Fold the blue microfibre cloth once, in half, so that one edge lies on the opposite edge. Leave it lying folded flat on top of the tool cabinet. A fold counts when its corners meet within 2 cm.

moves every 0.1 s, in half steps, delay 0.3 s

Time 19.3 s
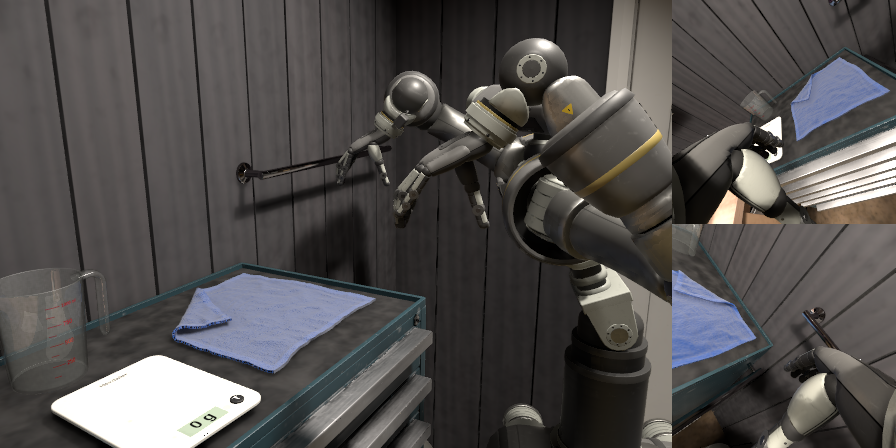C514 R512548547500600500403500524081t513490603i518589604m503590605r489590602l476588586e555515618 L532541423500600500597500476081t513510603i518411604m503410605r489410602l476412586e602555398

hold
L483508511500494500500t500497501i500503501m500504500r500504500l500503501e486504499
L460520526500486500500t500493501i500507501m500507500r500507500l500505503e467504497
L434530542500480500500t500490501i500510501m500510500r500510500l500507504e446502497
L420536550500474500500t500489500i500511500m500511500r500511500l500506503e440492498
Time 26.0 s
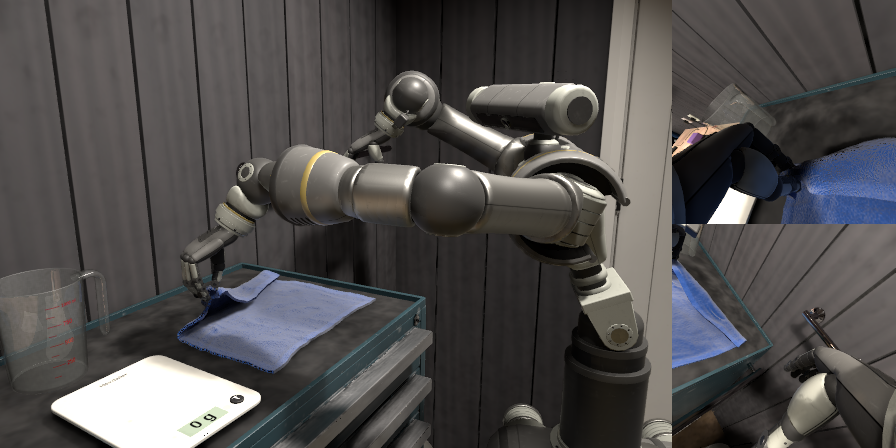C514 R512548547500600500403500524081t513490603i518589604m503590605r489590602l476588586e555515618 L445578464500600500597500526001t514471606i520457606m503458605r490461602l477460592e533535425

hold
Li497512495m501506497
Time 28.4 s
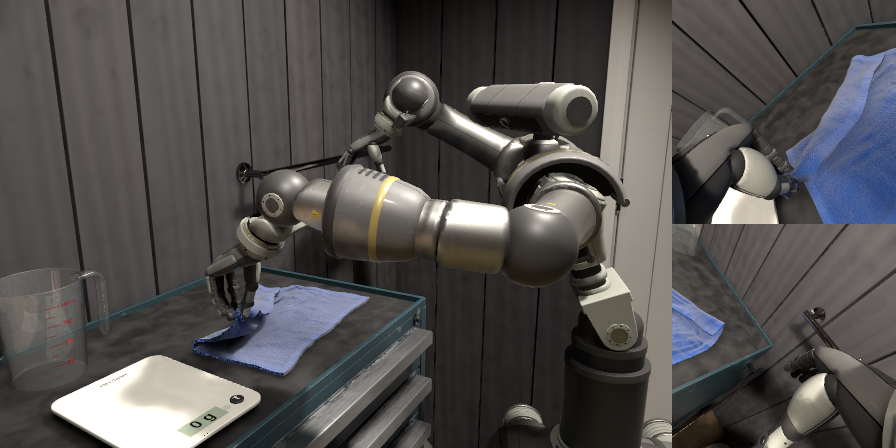C514 R512548546500600500403500524081t513490603i518589604m503590605r489590602l476588586e555515618 L462577442500600501588501452000t511470606i514455606m502458606r490461602l477460592e555545406

hold
L520516487498498501500
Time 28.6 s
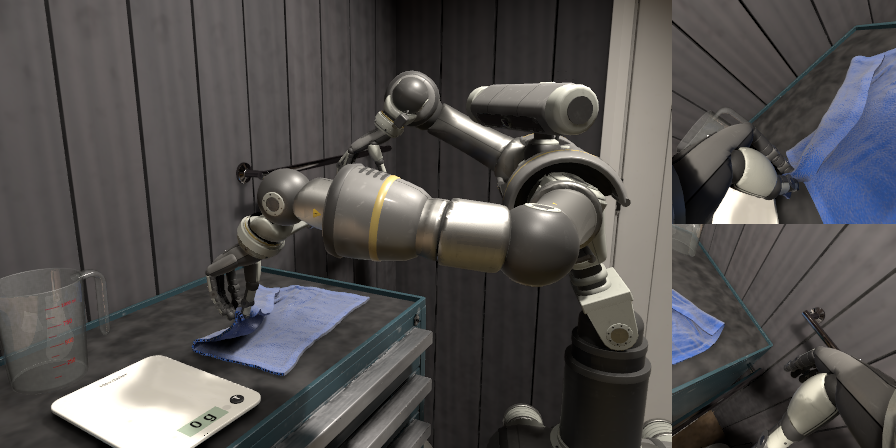C514 R512548547500600500403500524081t513490603i518589604m503590605r489590602l476588586e555515618 L462577442500600501588500452000t511470606i514455606m502458606r490461602l477460592e555545406

L539534472497494499500
L546544468500494500500
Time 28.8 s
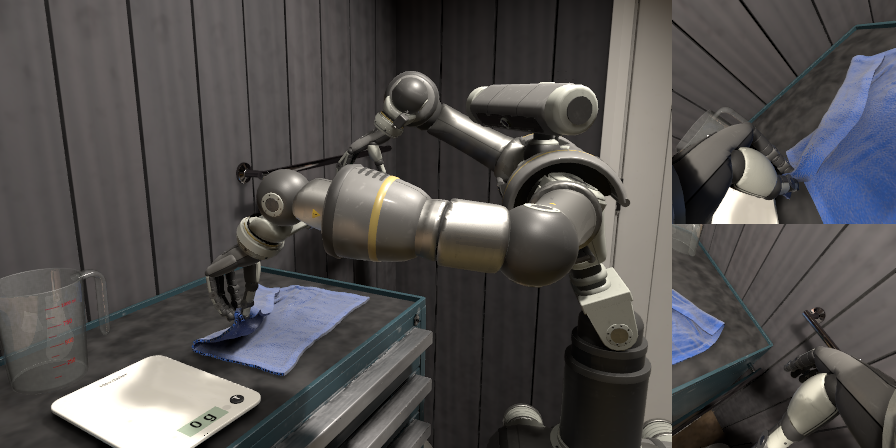C514 R512548547500600500403500524081t513490603i518589604m503590605r489590602l476588586e555515618 L462577442500600501588500453000t511470606i514455606m502458606r490461602l477460592e555545406

L542548473502496499500
L534548479
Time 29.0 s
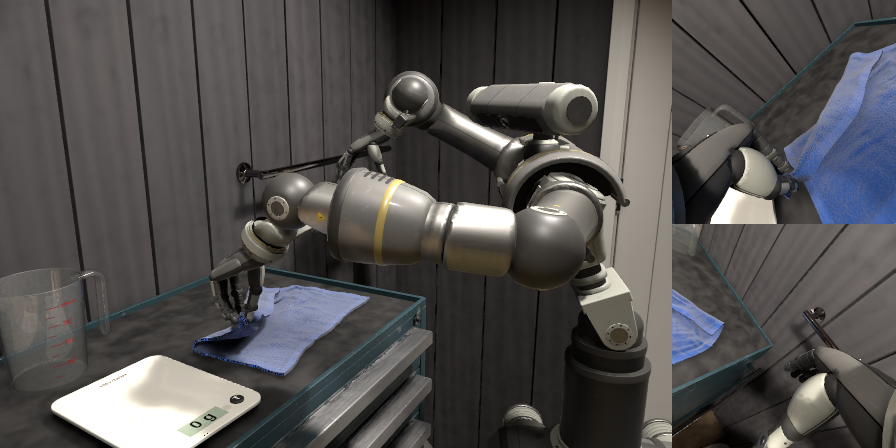C514 R512548547500600500403500524081t513490603i518589604m503590605r489590602l476588586e555515618 L465580441500600500589500454000t511470606i514455606m502458606r490461602l477460592e557546405

L524540485
L512524493
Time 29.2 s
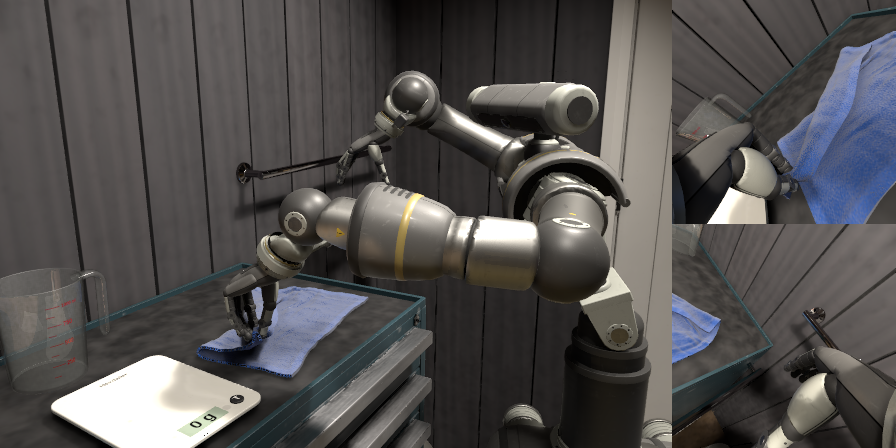C514 R512548546500600500403500524081t513490603i518589604m503590605r489590602l476588586e555515618 L470584437500600500590500456000t511470606i514455606m502458606r490461602l477460592e562549403

L505508497
hold
